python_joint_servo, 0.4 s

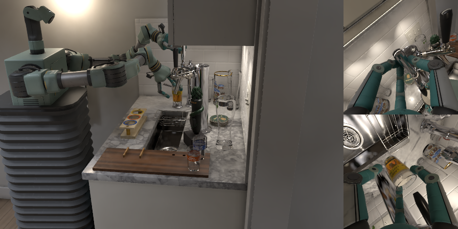R joints 94 2 -86 77 86 -81 75, 645 131 187, 56 29 -78, 68 37 63, 66, tips 0 -53 147, 32 14 152, -33 14 153. L joints 75 33 -37 96 82 -71 121, 689 127 391, 77 -59 -25, -61 -80 0, 14, tips 0 26 146, 4 -7 146, -8 -6 145. Torso joints 411. Base. Camera 681 -1472 678, -3 93 -37, 100 3 -2
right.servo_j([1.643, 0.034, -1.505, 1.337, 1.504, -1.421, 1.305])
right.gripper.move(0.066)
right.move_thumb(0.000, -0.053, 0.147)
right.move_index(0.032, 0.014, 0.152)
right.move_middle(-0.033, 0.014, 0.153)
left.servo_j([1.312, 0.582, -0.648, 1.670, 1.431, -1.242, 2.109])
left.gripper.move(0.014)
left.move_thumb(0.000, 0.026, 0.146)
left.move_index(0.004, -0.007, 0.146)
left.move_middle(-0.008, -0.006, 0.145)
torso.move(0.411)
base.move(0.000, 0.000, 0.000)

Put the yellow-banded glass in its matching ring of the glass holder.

right.servo_j([1.643, 0.037, -1.505, 1.339, 1.503, -1.420, 1.305])
right.gripper.move(0.052)
right.move_index(0.018, 0.011, 0.150)
right.move_middle(-0.019, 0.012, 0.151)
left.servo_j([1.317, 0.569, -0.654, 1.662, 1.421, -1.244, 2.116])
left.gripper.move(0.020)
left.move_thumb(0.000, 0.029, 0.147)
left.move_index(0.008, -0.009, 0.146)
left.move_middle(-0.012, -0.008, 0.145)
